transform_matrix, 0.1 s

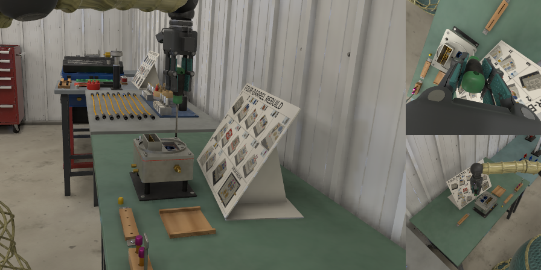R 694 188 269, 0 0 -100, 66 75 0, 31. Base. Camera 1010 -857 413, -21 94 -26, 97 24 6
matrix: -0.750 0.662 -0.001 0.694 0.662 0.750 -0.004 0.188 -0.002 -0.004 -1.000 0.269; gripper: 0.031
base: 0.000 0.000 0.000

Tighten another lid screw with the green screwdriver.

matrix: -0.392 0.920 -0.003 0.692 0.920 0.392 -0.002 0.188 -0.001 -0.004 -1.000 0.268; gripper: 0.000
